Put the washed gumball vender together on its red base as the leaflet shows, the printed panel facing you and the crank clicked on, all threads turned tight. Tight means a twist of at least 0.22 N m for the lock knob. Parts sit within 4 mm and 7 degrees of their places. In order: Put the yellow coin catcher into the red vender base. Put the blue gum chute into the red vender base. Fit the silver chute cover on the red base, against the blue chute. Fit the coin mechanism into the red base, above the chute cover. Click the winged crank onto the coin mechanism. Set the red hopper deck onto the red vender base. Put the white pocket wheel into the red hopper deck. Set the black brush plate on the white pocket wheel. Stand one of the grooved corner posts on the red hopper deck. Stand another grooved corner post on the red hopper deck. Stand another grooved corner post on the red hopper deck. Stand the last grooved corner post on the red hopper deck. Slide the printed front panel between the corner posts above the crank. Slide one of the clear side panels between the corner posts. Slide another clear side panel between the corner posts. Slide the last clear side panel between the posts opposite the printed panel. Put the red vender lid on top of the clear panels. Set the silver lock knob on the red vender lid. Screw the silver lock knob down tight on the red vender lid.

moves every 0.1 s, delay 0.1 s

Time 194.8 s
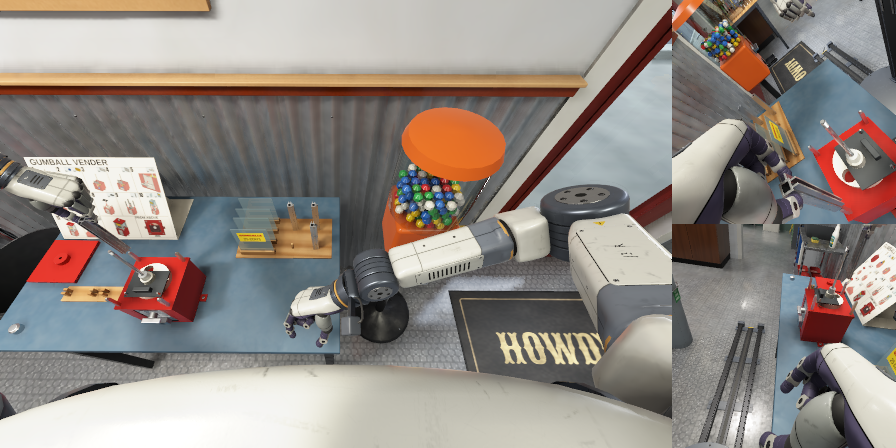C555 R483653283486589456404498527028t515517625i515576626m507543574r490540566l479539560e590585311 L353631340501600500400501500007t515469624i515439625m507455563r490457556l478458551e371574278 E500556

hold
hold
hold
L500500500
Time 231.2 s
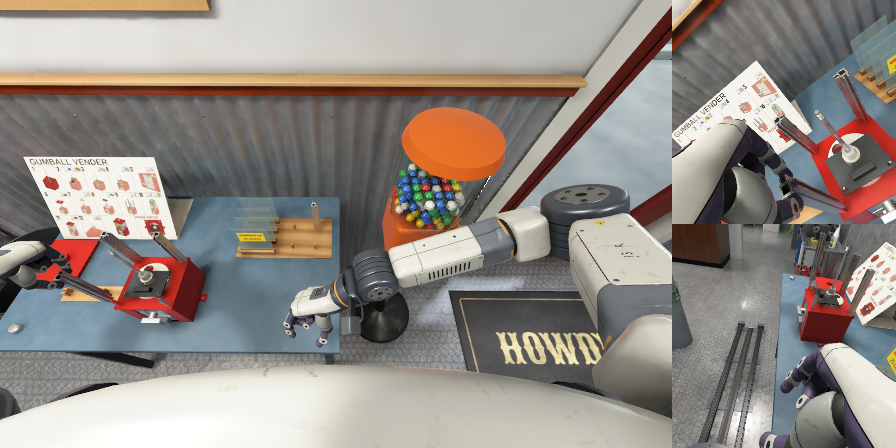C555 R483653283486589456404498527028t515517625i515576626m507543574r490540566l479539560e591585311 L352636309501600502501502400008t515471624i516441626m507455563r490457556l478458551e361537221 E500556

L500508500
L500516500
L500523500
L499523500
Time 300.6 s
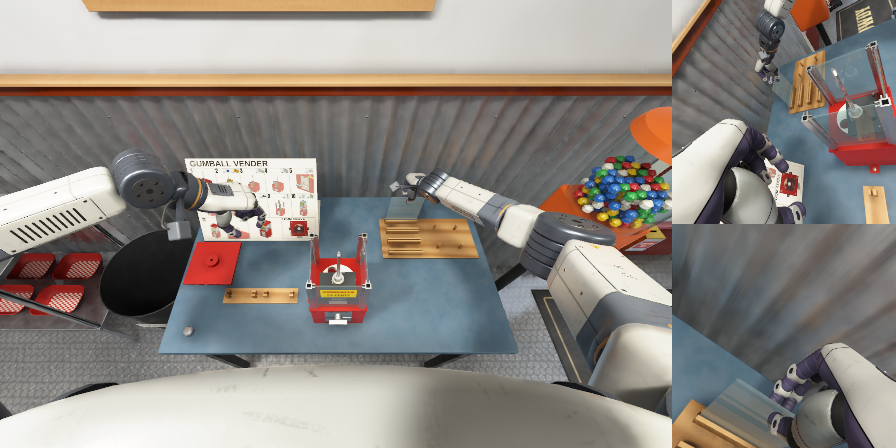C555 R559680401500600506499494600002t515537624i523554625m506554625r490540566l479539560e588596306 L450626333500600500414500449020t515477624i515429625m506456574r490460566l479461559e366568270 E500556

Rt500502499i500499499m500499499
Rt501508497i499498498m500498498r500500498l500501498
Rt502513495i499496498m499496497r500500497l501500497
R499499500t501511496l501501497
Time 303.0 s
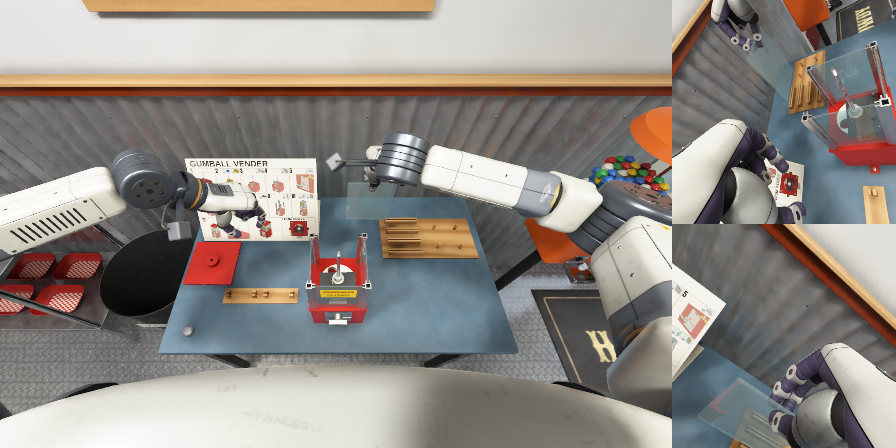C555 R517618359500600508499492600000t515539623i524553625m506553625r490543556l478542551e598580308 L450626333500600499414500449020t515477624i515429625m506456574r490460566l479461559e366568270 E500556

R462469465e465490522
R466473468
R475484476
R483493485500499500500
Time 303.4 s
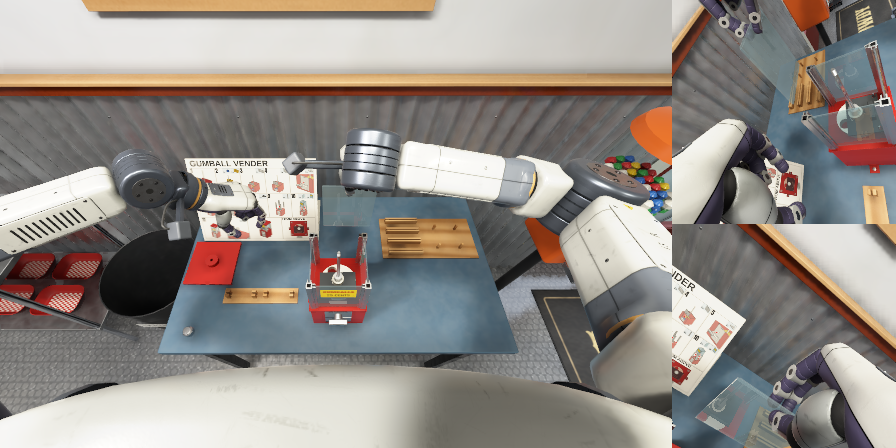C555 R503606346500600509499491600000t515539623i524553625m506553625r490543556l478542551e586577316 L450625333500600499414500449020t515477624i515429625m506456574r490460566l479461559e366568270 E500556

R492504492
R497509497
R500508500
hold
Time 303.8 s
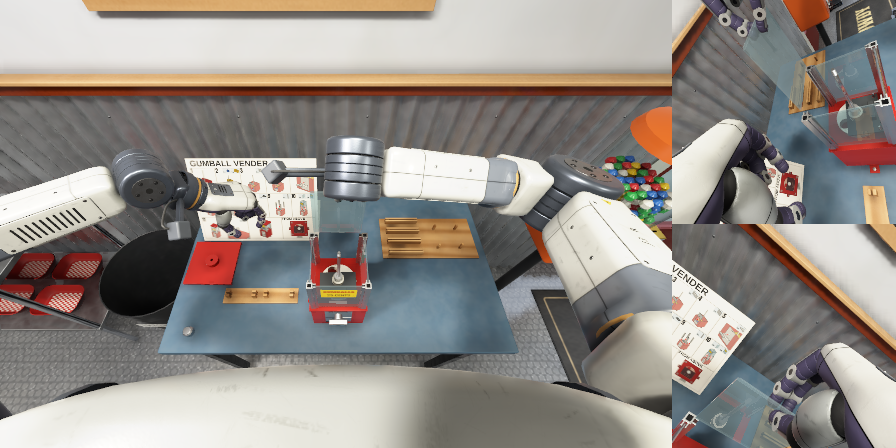C555 R499606341500600509498491600000t515539623i524553625m506553625r490543556l478542551e581578317 L450625333500600500414500449020t515477624i515429625m506456574r490460566l479461559e366568270 E500556

hold
hold
R500501499
R500502500
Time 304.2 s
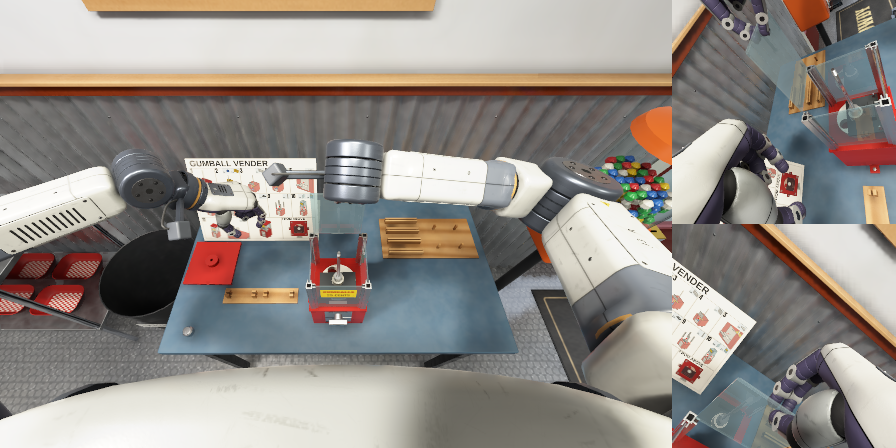C555 R499607342499600509498491600000t515539623i524553625m506553625r490543556l478542551e581579317 L450625333500600500414500449020t515477624i515429625m506456574r490460566l479461559e366568270 E500556

R500503500500500499500
R499504500
R499506499
R499506499
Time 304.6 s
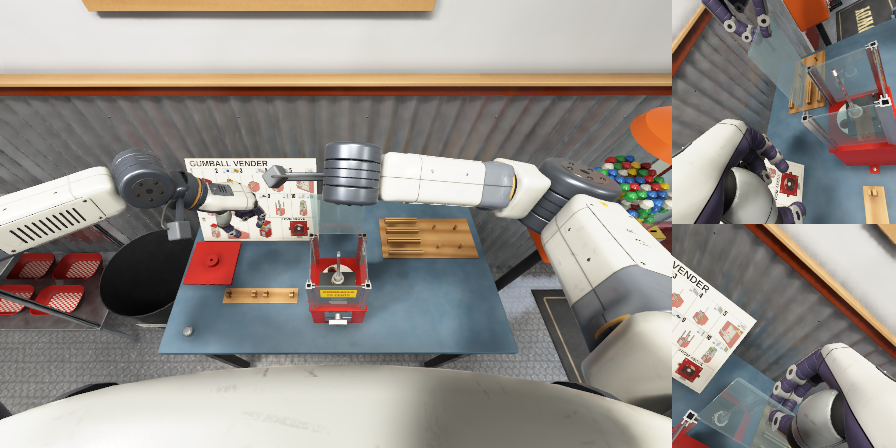C555 R499608342500600509498491600000t515539623i524553625m506553625r490543556l478542551e581579317 L450625333500600500414500449020t515477624i515429625m506456574r490460566l479461559e366568270 E500556

R500506500
R500506500
R501506500
R500500500
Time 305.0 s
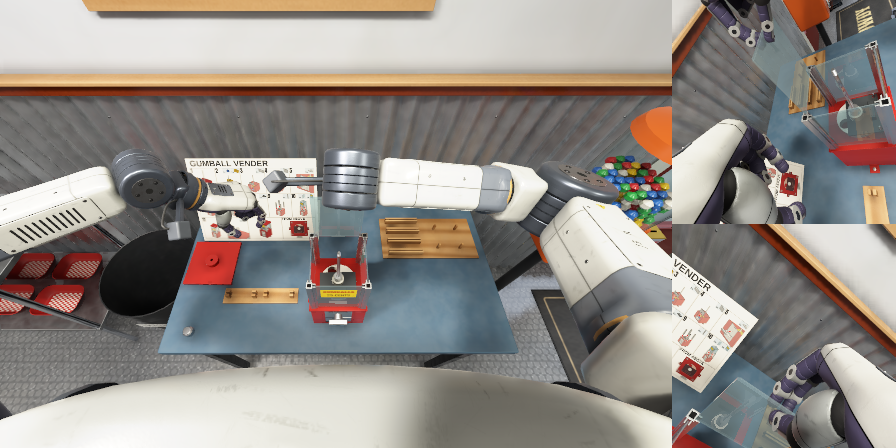C555 R499610342500600509498491600000t515539623i524553625m506553625r490543556l478542551e581580317 L450625333500600500414500449020t515477624i515429625m506456574r490460566l479461559e366568270 E500556

hold
R500500501
hold
hold
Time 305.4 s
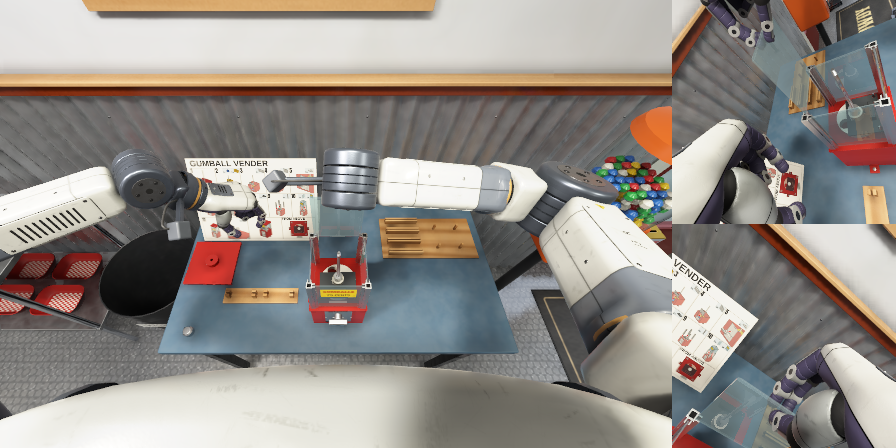C555 R499610341500600509498491600000t515539623i524553625m506553625r490543556l478542551e581580317 L450625333500600500414500449020t515477624i515429625m506456574r490460566l479461559e366568270 E500556

hold
R501498500
R501496500
R501495501
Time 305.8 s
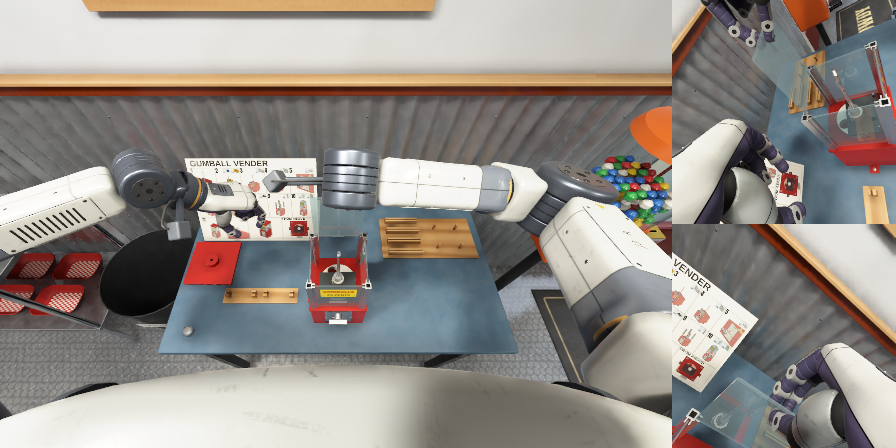C555 R499610341500600509498491600000t515539623i524553625m506553625r490543556l478542551e581580317 L450625333500600500414500449020t515477624i515429625m506456574r490460566l479461559e366568271 E500556

R500495500
hold
hold
hold
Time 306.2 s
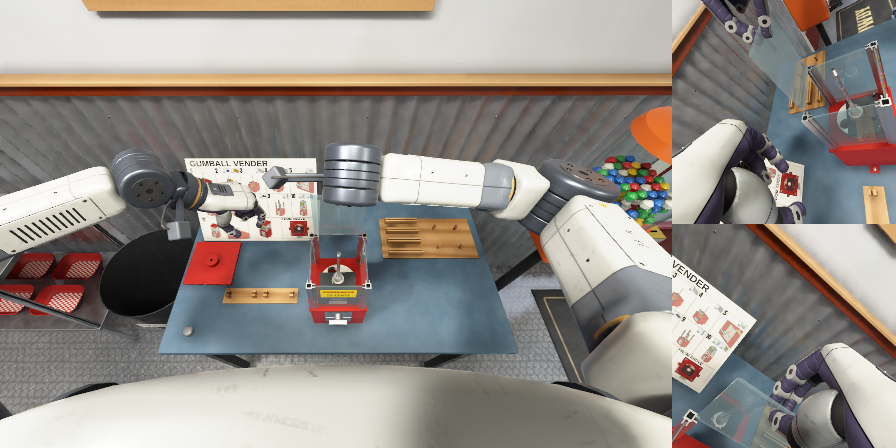C555 R499608341500600509498491600000t515539623i524553625m506553625r490543556l478542551e581580317 L450625333500600500414500449020t515477624i515429625m506456574r490460566l479461559e366568270 E500556

hold
hold
hold
R500501500
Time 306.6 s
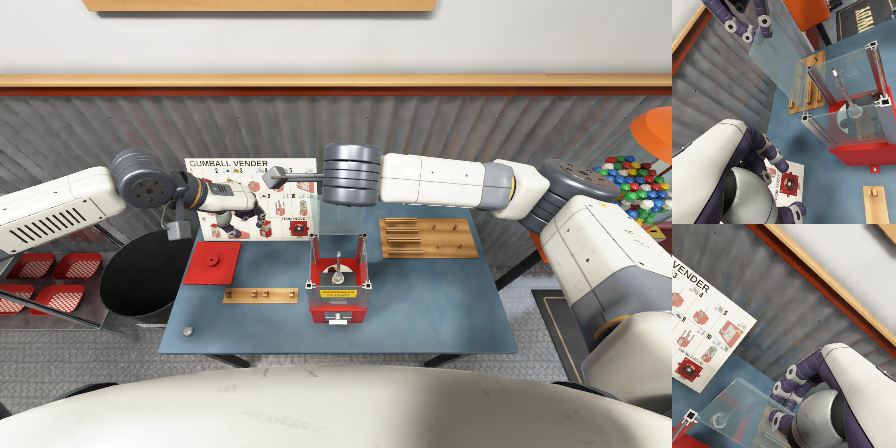C555 R499608341500600509498491600000t515539623i524553625m506553625r490543556l478542551e581580317 L450625333500600500414500449020t515477624i515429625m506456574r490460566l479461559e366568270 E500556

R501503501500499499500
R501505501
R501505501
R500505500
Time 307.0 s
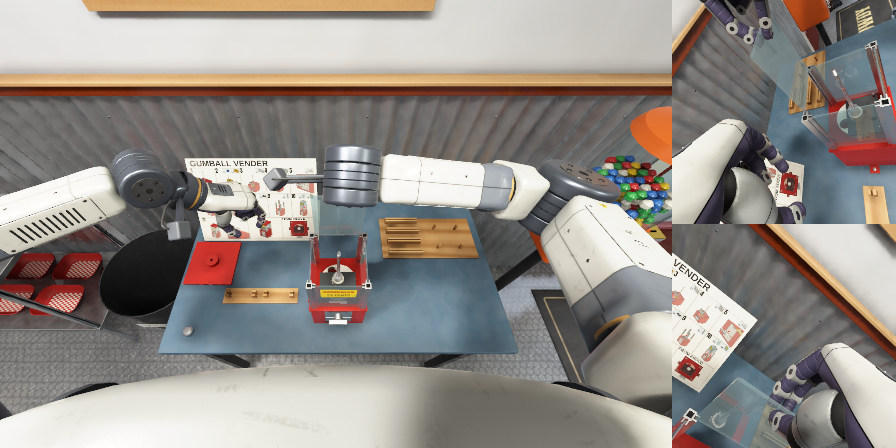C555 R499609342501600509497491600000t515539623i524553625m506553625r490543556l478542551e581580317 L450625333500600500414500449020t515477624i515429625m506456574r490460566l479461559e366568270 E500556

R500505500
R500505500
R500500500
hold
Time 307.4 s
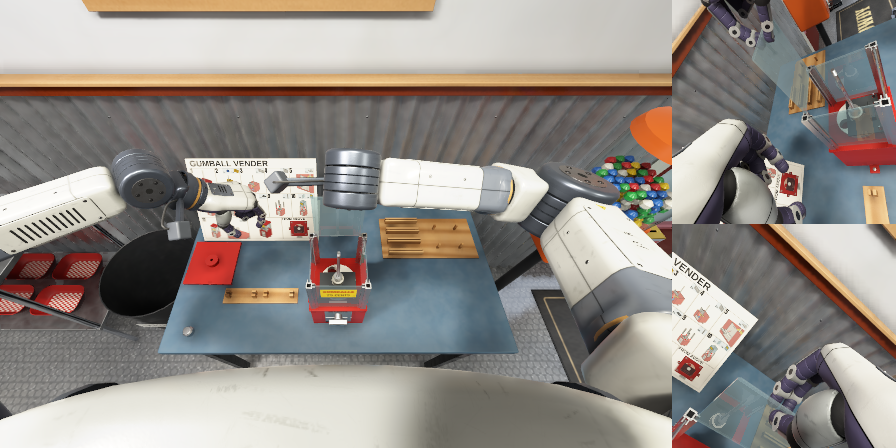C555 R499610342501600509497491600000t515539623i524553625m506553625r490543556l478542551e581581317 L450625333500600500414500449020t515477624i515429625m506456574r490460566l479461559e366568271 E500556

hold
Rm500494497
hold
hold
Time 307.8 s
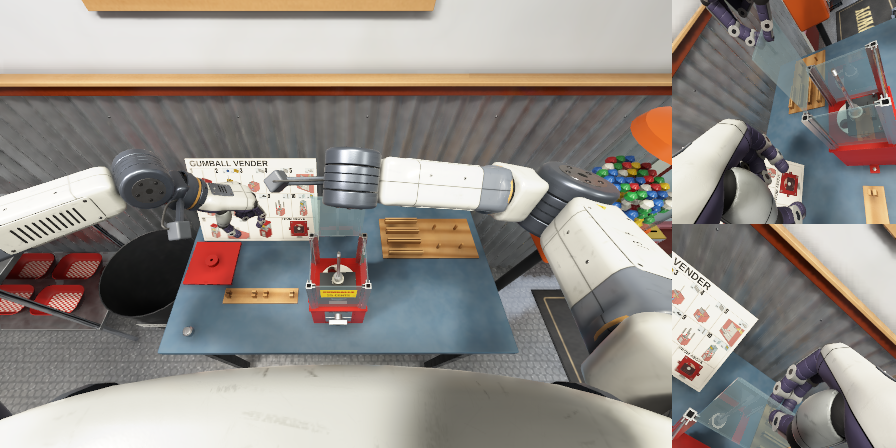C555 R499610342501600509497491600000t515539623i524553625m506553625r490543556l478542551e581580316 L450625333500600499414500449020t515477624i515429625m506456574r490460566l479461559e366568270 E500556

R500498500
R500496500
R500495501
R500495500
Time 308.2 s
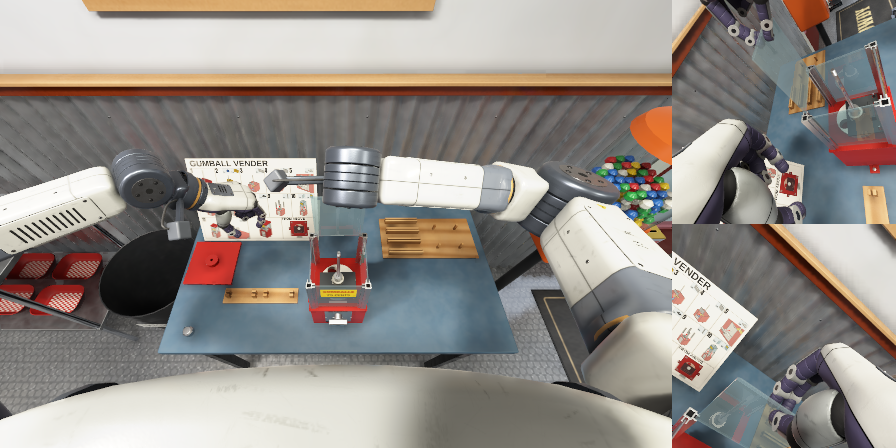C555 R499609342501600509497491600000t515539623i524553625m507553625r490543556l478542551e581580317 L450625333500600500414500449020t515477624i515429625m506456574r490460566l479461559e366568270 E500556

hold
hold
hold
hold
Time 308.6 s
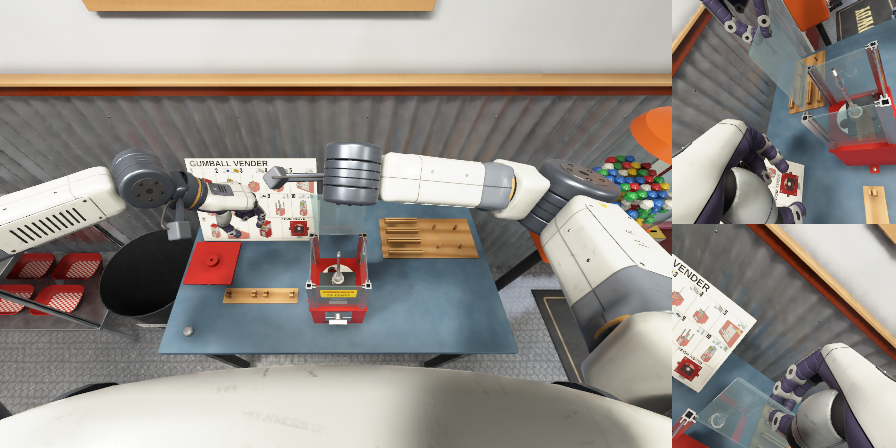C555 R499608342501600509497491600000t515539623i524553625m507553625r490543556l478542551e581580317 L450625333500600500414500449020t515477624i515429625m506456574r490460566l479461559e366568270 E500556

hold
R499500501
R499501501
R499503501
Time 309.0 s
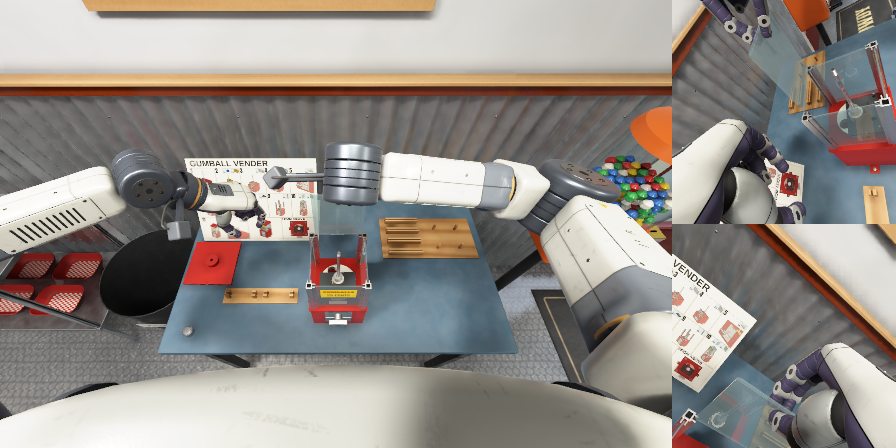C555 R499608342501600509497491600000t515539623i524553625m507553625r490543556l478542551e581580317 L450625333500600500414500449020t515477624i515429625m506456574r490460566l479461559e366568270 E500556

R499504501
R499505501
R499505501
R500505500
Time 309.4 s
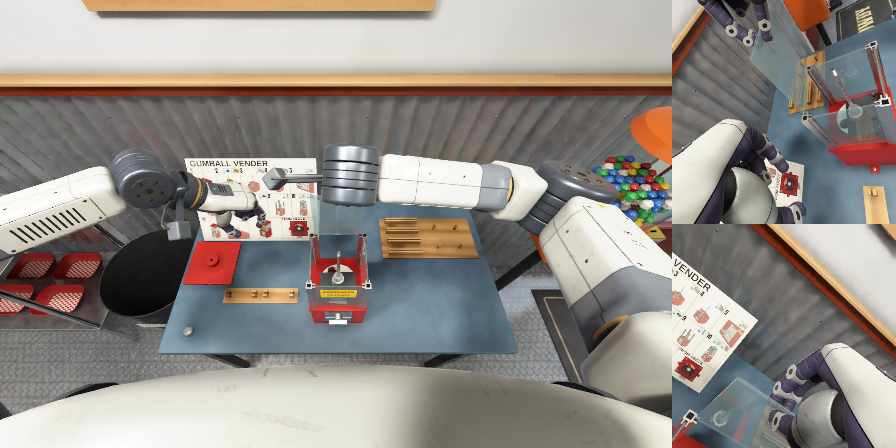C555 R499609342501600509497491600000t515539623i524553625m507553625r490543556l478542551e581580317 L450625333500600500414500449020t515477624i515429625m506456574r490460566l479461559e366568270 E500556

R500505500
R500504500
R500503500
hold
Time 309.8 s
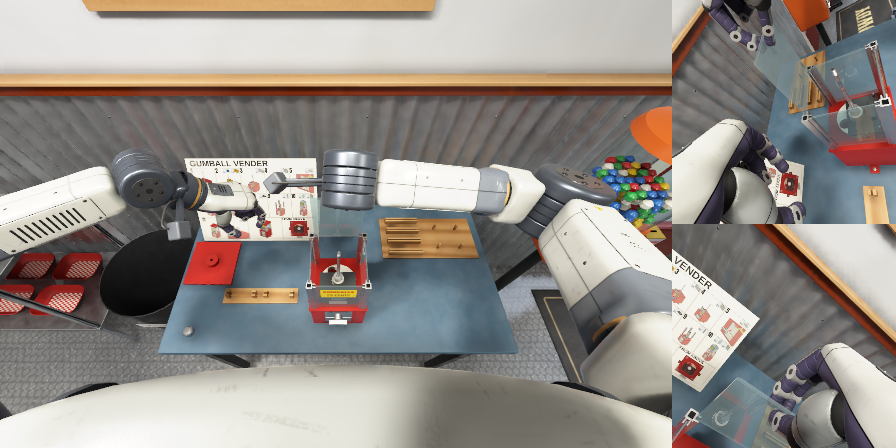C555 R499612342501600509497491600000t515539623i524553625m507553625r490543556l478542551e581581316 L450625333500600500414500449020t515477624i515429625m506456574r490460566l479461559e366568270 E500556

hold
hold
R500508500
R500517500
R500529500
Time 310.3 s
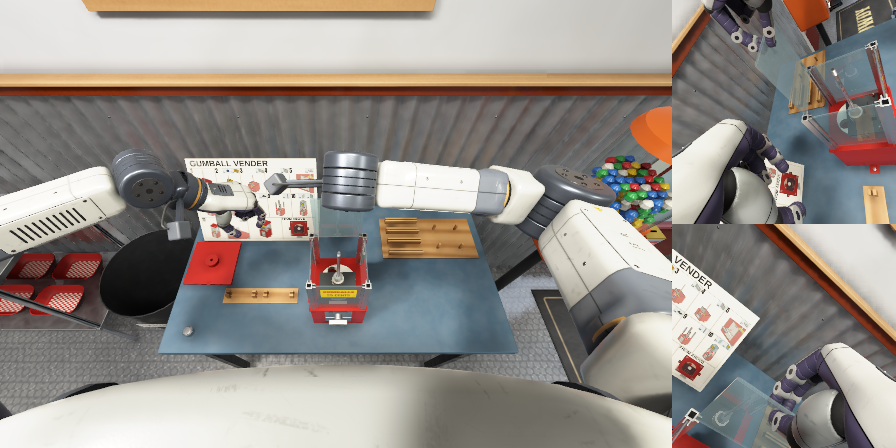C555 R499612342501600509497491600000t515539623i524553625m507553625r490543556l478542551e581582316 L450625333500600500414500449020t515477624i515429625m506456574r490460566l479461559e366568270 E500556

R500536500e504515492
R501541500e504516491
R501543500e504516490
R500544499e503518489
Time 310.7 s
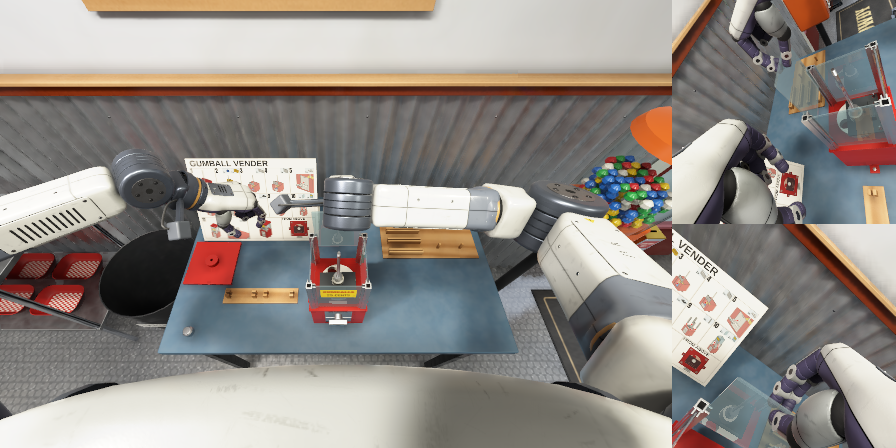C555 R499625342501600509497491600000t515539623i524553625m507553625r490543556l478542551e582587313 L450625333500600500414500449020t515477624i515429625m506456574r490460566l479461559e366568270 E500556

R500542500e501517490
R500537500e501515491
R500530500e500512493
R500521500
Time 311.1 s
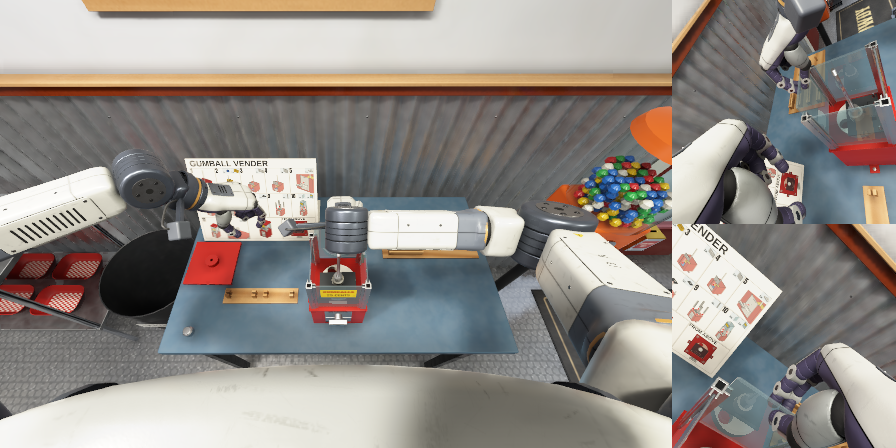C555 R499641342501600509497492600000t515539623i524553625m507553625r490543556l478542551e583594310 L450625333500600500414500449020t515477624i515429625m506456574r490460566l479461559e366568270 E500556

R500513500
R500505500
hold
hold
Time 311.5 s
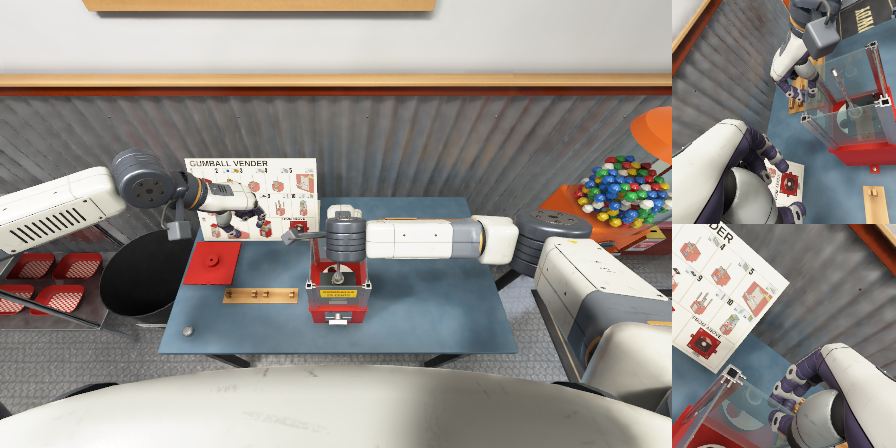C555 R499647342501600509497491600000t515539623i524553625m507552625r490543556l478542551e583596308 L450625333500600500414500449020t515477624i515429625m506456574r490460566l479461559e366568270 E500556

Rt500505498i499498499m499497498
Rt499500500i500499500m500499500
Rt500498500i500502500m500502500
Rt500496500i500504500m501505500
Rt500496500i500505500m500505500
Ri500505500m500506500r500500501l500500501
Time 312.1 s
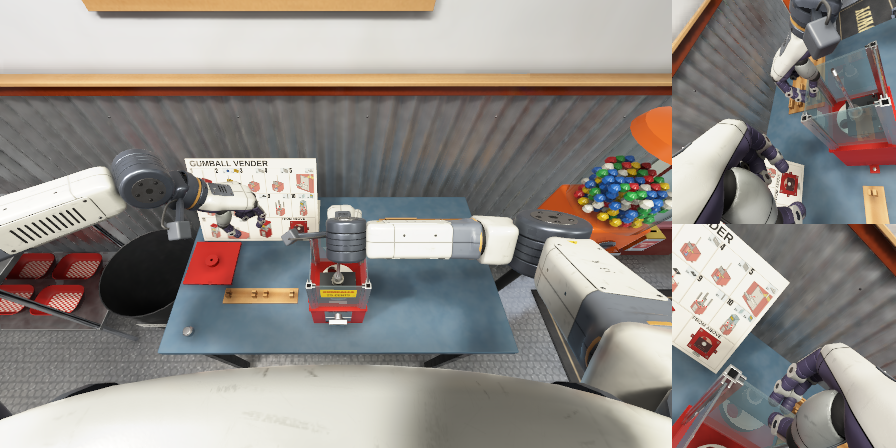C555 R499647342501600509497491600005t515536623i523556625m507556625r490543556l478542551e583596308 L450625333500600500414500449020t515477624i515429625m506456574r490460566l479461559e366568270 E500556

Rt500499500i500504500r500498502
Rt501499500m500503500r500497504l501498505
Rt500499501i500502501r500499506l501499503
Rt500498501r500500504l501497504
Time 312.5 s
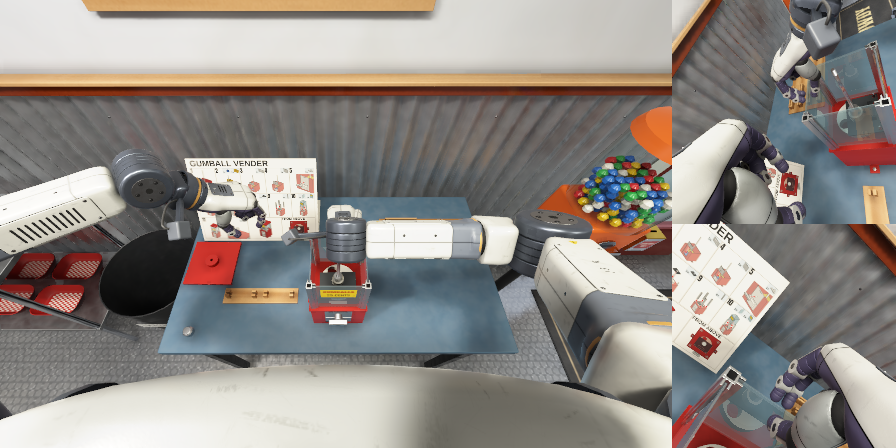C555 R499647342501600509497491600012t515534623i523560625m507561625r490540559l478540554e583596308 L450625333500600500414500449020t515477624i515429625m506456574r490460566l479461559e366568270 E500556

Rr500500502l501498503
Rr500500502
Rr500500502l500500502
Rm499501501r500500502 Li500500501
Rr500500502 Lt500504501i500495502m500500504
Rr500500502l500501501 Lt500514502i502487502m499496521
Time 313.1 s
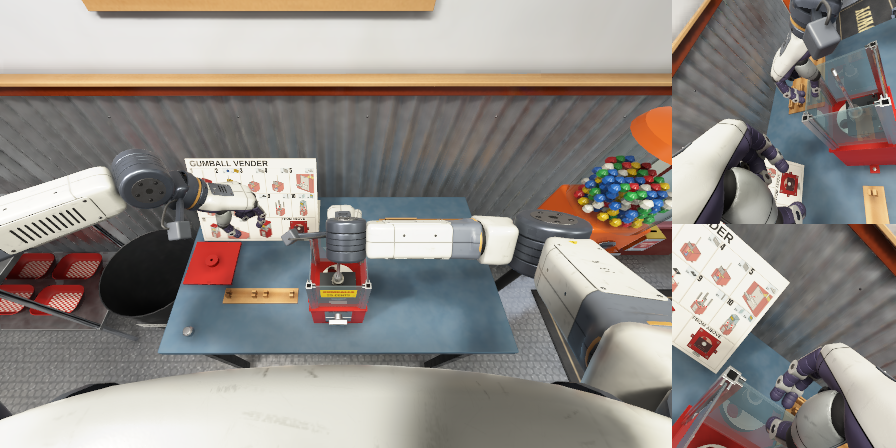C555 R499647342501600509497491600014t515532624i523561626m507561625r490540564l479538558e583596308 L450625333500600500414500449020t515477624i515428625m506456574r490460566l479461559e366568270 E500556

Lt500526500i505475500m498475542
Lt500529498i505472497m498446544
Ri500501500 Lt500521497i506480497m500448527
Rl501500501 Li505491498m502463508
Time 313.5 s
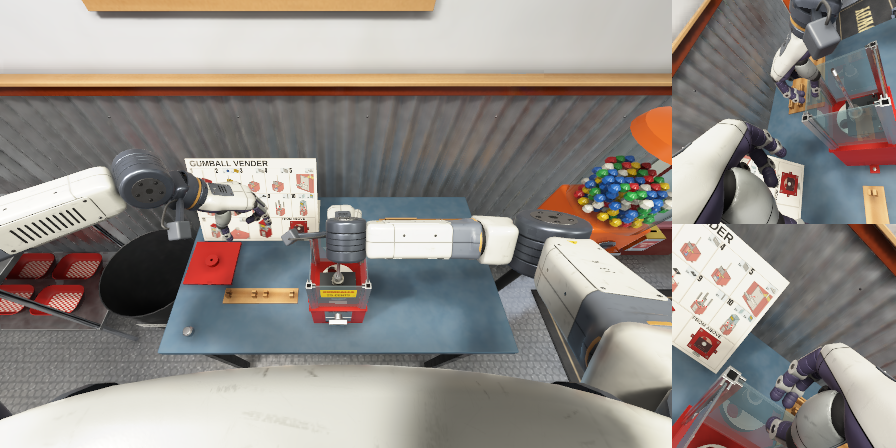C555 R499647342501600509497491600015t515532624i523561626m506562626r490540566l478539559e583596308 L450625333500600500414500449069t515501625i519403626m504433618r490460566l479461559e366568270 E500556

Lm502483500
Li501500500
L499501500t500496501i500507501m501506499
R500494499 L494508502500498500500t500489501i500515501m500512500
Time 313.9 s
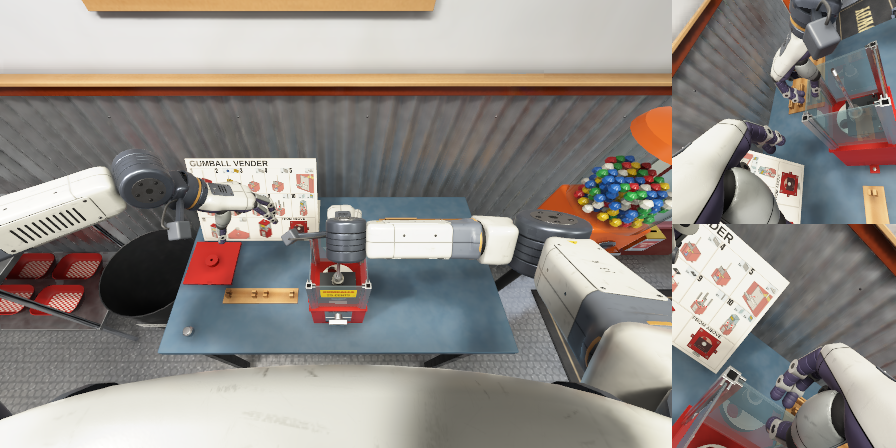C555 R499647342501600509497491600015t515532624i523562626m506562626r490540566l479539560e583596308 L450625333500600500414500449096t515512623i524394624m506395626r490460566l479461559e366568270 E500556

R500487499 L487517505499495499500t500485501i500514501m500512500
R501478498 L478528509499492499500t500488500i500510500m500511500
R503474496 L470537511499489499500t500496500i500504500m500505500
R510477493499500500500e511489502 L466543513498488499500t500497500i500502500m500505500
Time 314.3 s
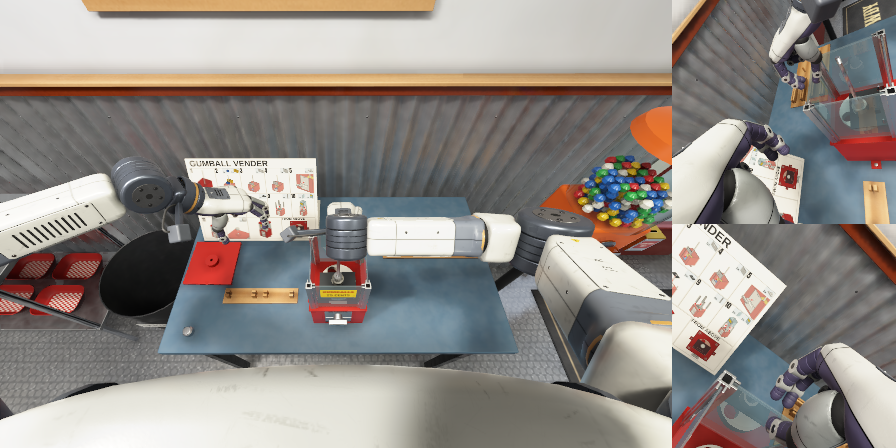C555 R499643342501600509497491600015t515532624i523562626m506562626r490540566l479539560e583595309 L446631335501600499417500444073t515497625i524410626m506408625r490460566l479461559e365569268 E500556

R519485488e520490497 L465544513498487498500t500494500i500501500m500502500
R532494483498500501500e532492488 L466543514499487498500t500498500
R543500478498501501500e543494480 L465544513499486499500t500495500i500503500m500503500
R549507476497501501500e548494472 L465544513499487499500t500501500i500500499m500501500
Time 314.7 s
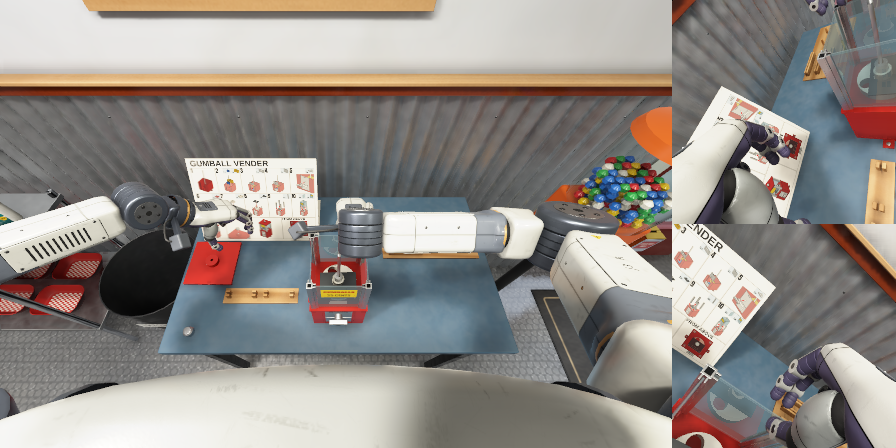C555 R504637339501600508497492600015t515532624i523562626m506562626r490540566l479539560e590592308 L434645339504600497426500433066t515493624i524412626m506412625r490460566l479461559e365572265 E500556

R549515475497501500500e547494468 L465545513499487499500i500499500
R543526478497500500500 L465544514499487499500m500499500
R537536481497500500500 L465545514499487499500m500499500
R530544485497500500500 L464545514499487498500t500501500
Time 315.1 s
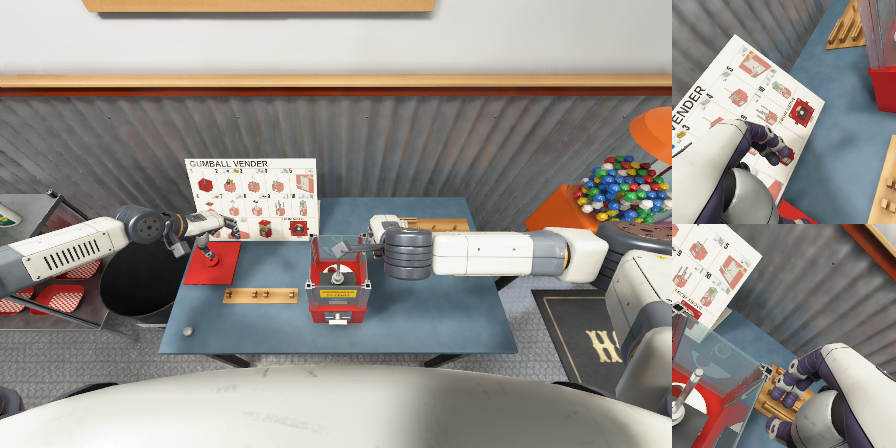C555 R523642329500600504498496600015t515532624i523562626m506562626r490540566l479539560e607590296 L419665345506600495441500420065t515493625i524412625m506413625r490460566l479461559e366577266 E500556

R525546488497501500500 L465544514499487498500
R519540491e511505483 L464545514499487498500
R513530494499500501500 L464544514500487499500
R507516497 L465544514500487499500
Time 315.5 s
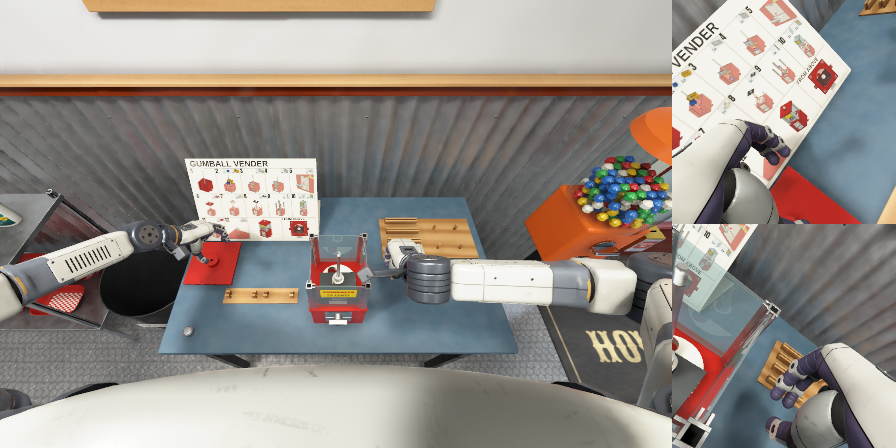C555 R533656324500600501499499600015t515532624i523562626m506562626r490540566l479539560e615592286 L407680349510599495453500412066t515493625i524412626m506413625r490460566l479461559e371587267 E500556

R503506499499500500500 L467541513500487499500
R501501500 L473535510500489499500
L480526507500492499500
L489514505
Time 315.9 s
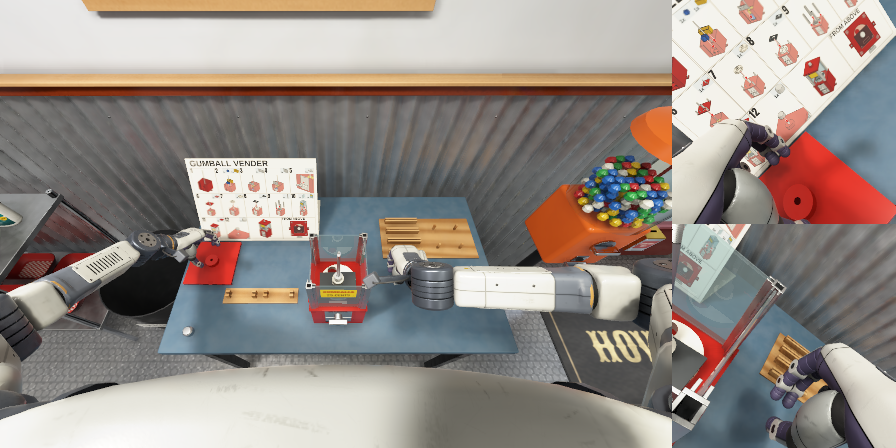C555 R536662323499600500499500600015t515532624i523562626m506562626r490540566l479539560e616592285 L393697354513599496471500404066t515494625i524412626m506413625r490460566l479461559e380600269 E500556

hold
L500500501500500501500
hold
L500500500
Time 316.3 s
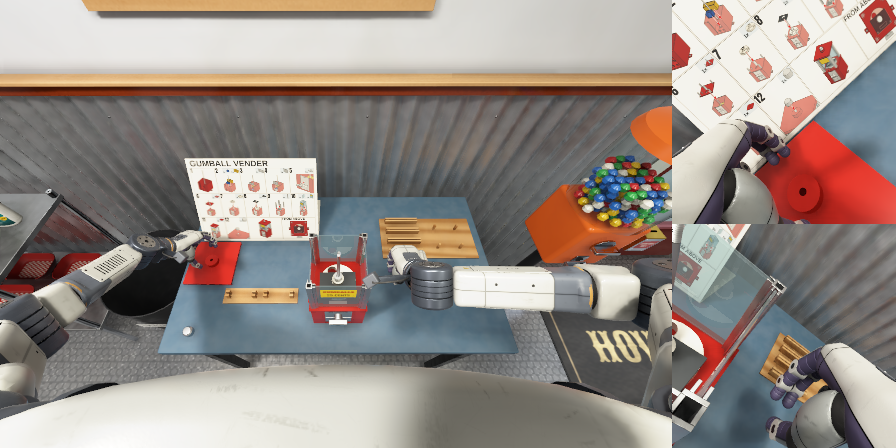C555 R536662323499600500499500600015t515532624i523562626m506562626r490540566l479539560e616592285 L390701355514599497474500403066t515494625i524412626m506413625r490460566l479461559e383603271 E500556

L500503500
L500508500
L501515500
L501519500
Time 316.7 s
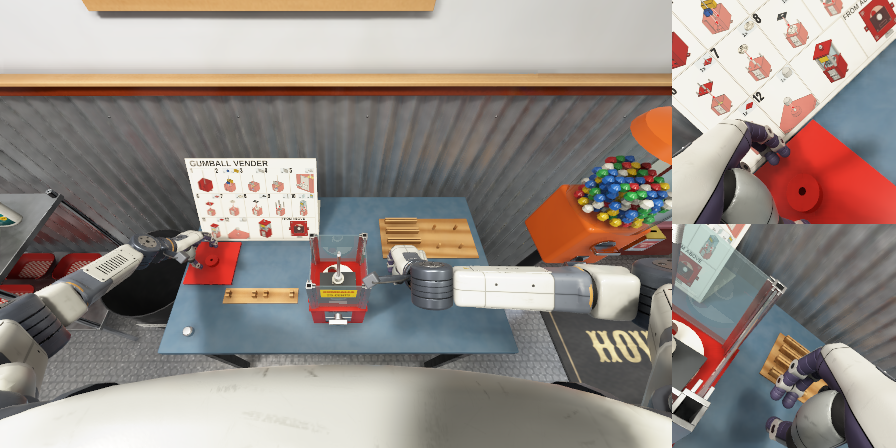C555 R536662323500600500499500600015t515532624i523562626m506562626r490540566l479539560e616592285 L390702355513599496474500403066t515494625i524412626m506413625r490460566l479461559e384604271 E500556

L502520499
R500500500 L502516499
L501511499
L500505500
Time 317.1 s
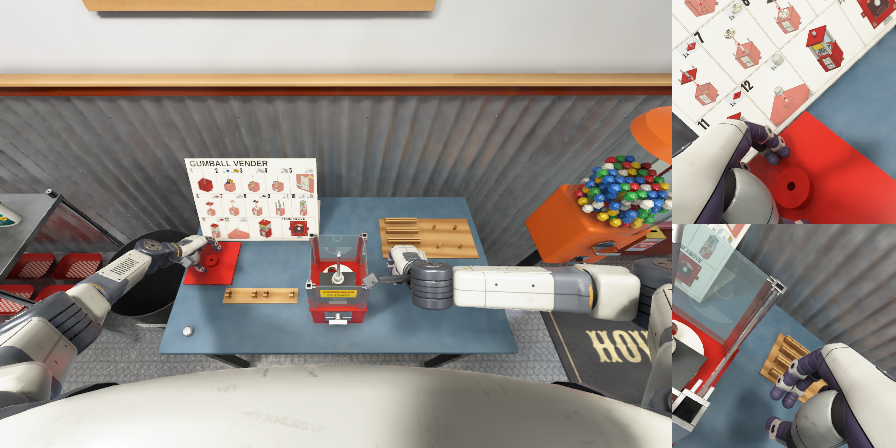C555 R536662323500600500499500600015t515532624i523562626m506562626r490540566l479539560e616592285 L391709355513599496474500403066t515494625i524412626m506413625r490460566l479461559e391609274 E500556

hold
hold
Lt500496500i500504500m500505500
hold
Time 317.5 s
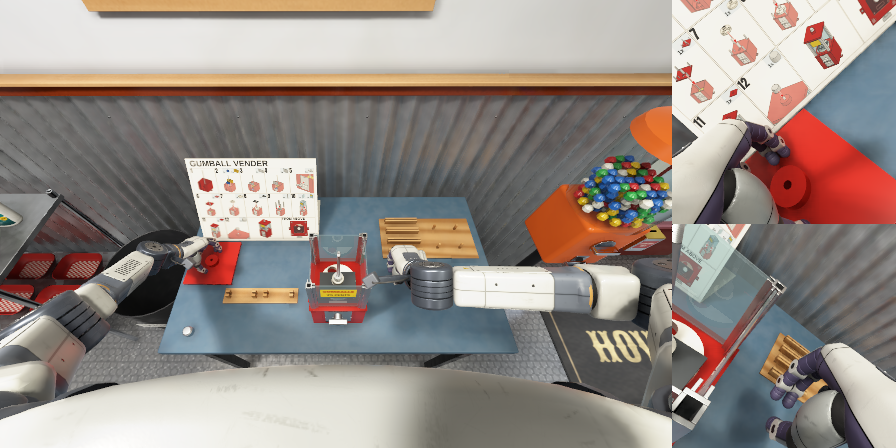C555 R536662323499600500499500600015t515532624i523562626m506562626r490540566l479539560e616592285 L391710355513599497474500403066t515493625i524412626m506413625r490460566l479461559e393610275 E500556

Lt500496500i500504500
Lt500496500i500504500m500505501
Lt500496500i500504500
Lt500496500i500505500m500505500
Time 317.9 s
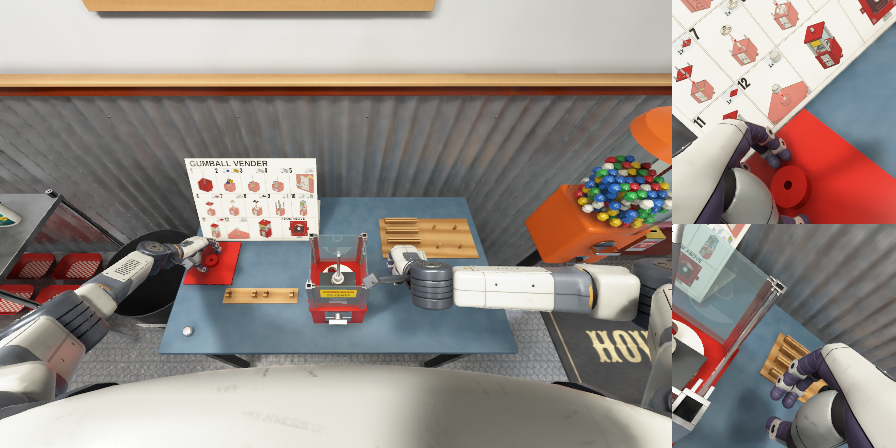C555 R536662323499600500499500600015t515532624i523562626m506562626r490540566l479539560e616592285 L391710355513599497474500403056t515488625i524418626m507418625r490460566l479461559e393610275 E500556

Lt500496500i500505500m500505500
Lt500496500i500505500m500505500
Lt500496500i500505500m500505500
Lt500496500i500506500m500505500
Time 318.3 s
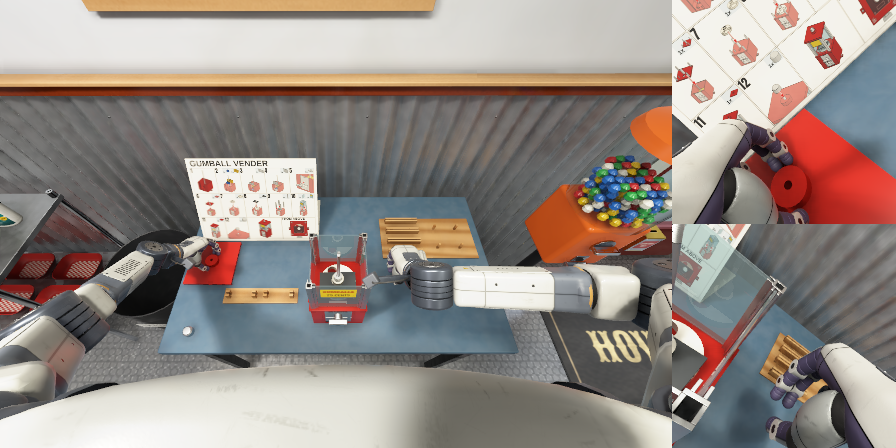C555 R536662323499600500499500600015t515532624i523562626m506562626r490540566l479539560e616592285 L391710355513599497474500403045t515484625i524424626m507423625r490460566l479461559e393610275 E500556

Lt500496500i500506500m500505500
Lt500496500i500506500m499505500
Lt500496500i500501500m499505500
Lt500500499m500505500
Lm500505500
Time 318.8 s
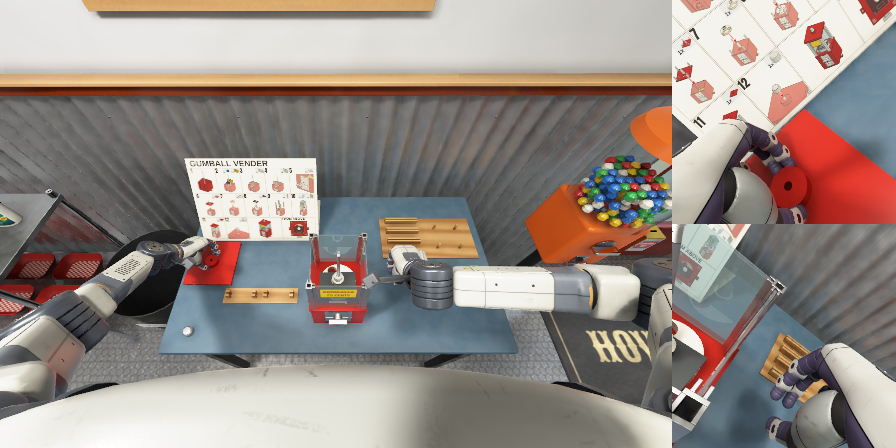C555 R536662323499600500499500600015t515532624i523562626m506562626r490540566l479539560e616592285 L391710355513599497474500403037t515480625i524429626m506428625r490460566l479461559e392610275 E500556

Lt500494499i500505499m500502499
Lt501486498i499508498m499503498r500500498l500500498
Lt502480497i499510498m499506498r500500497
Lt502481496m499508498l501500497
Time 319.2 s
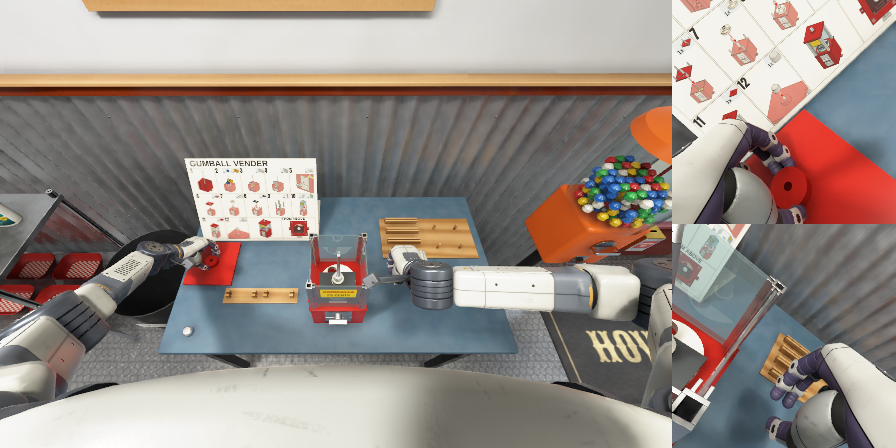C555 R536662323499600500499500600015t515532624i523562626m506562626r490540566l479539560e616592285 L391710355513599497474500403034t515479624i524431625m506429625r490460564l479461558e393610275 E500556

Li499510498m500507498r500500497
R505500500 L500498501r500500497l501499498
R514500500 L500492501t501483496l500500498
R528500500 L503482499t501486497i499509498m500505499r500500497l500500498e477483492
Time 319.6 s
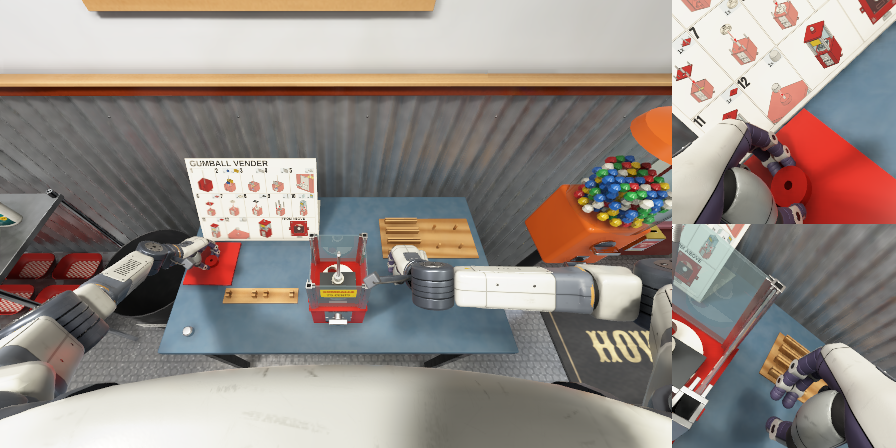C555 R536662323499600500499500600015t515532624i523562626m506562626r490540566l479539560e617592285 L391710355513599496474500403033t515478624i524430626m506430625r490460561l479460556e392610275 E500556

R540500500 L509472496499500501500t501488498l500500498e466472490
R543500499 L519464491497501501500t502486497r500499497l500499498
R537500499 L528459487496501501500t502484497i498510498m500506498l500499498
R526499500 L533458483496501501500t502483496i498511497m500507498
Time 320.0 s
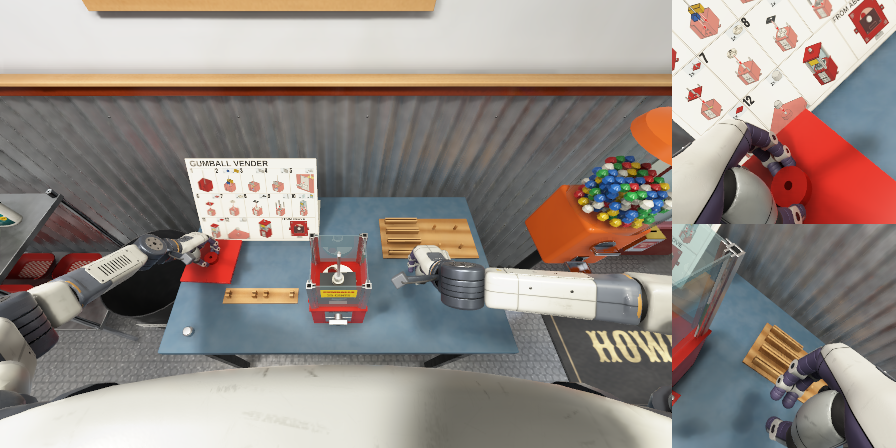C555 R551662323500600500499500600015t515532624i523562626m506562626r490540566l479539560e625585277 L396699353512599494473497404033t514478624i524430626m506430625r491460558l479460553e382601271 E500556

R513500501 L533460482495500500500r499499499l500499499
L533462482495500500500l500499499
L534459482495500500500
L537456481495500501500r500498499
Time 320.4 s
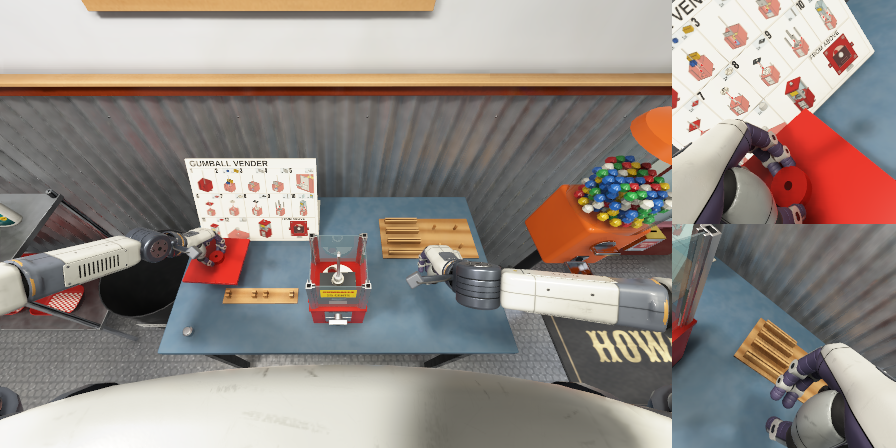C555 R556662323499600500499500600015t515532624i523562626m506562626r490540566l479539560e629581272 L406686347511599489473492404033t514478624i524431626m506430625r490459557l478459551e371583272 E500556

L538453481495500501500
L539453481494500501500
L538453481494500501500
R500500500 L538454482494501501500
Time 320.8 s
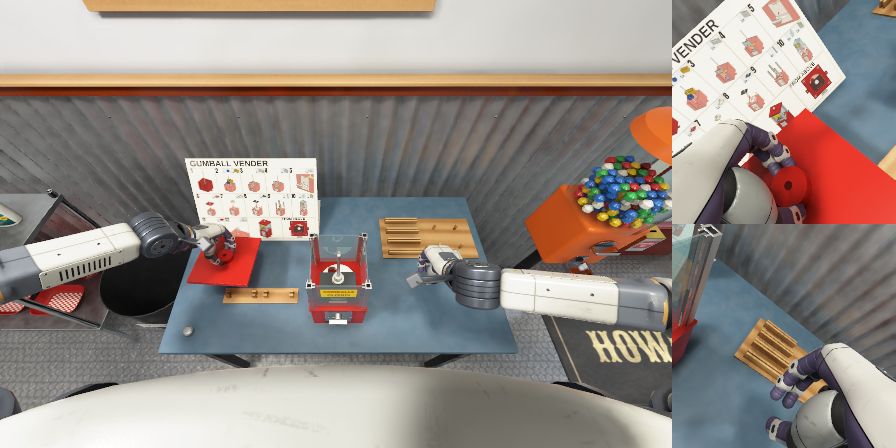C555 R556662323499600500499500600015t515532624i523562626m506562626r490540566l479539560e629581273 L422667338509598482473485405033t514478624i524431625m506430625r490457556l478458551e367576268 E500556

L538454481495501501500
L538454481494501501500e500490508
L538453480494501501500e502490512
L539453481494501501500
